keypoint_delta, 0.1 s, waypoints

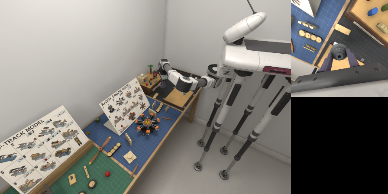R 135 804 1118, 0 100 1, -17 -1 99, 42. Base. Camera 965, -2 65 76, 100 3 0

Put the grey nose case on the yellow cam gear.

R458488394501499500502502489 B500500500
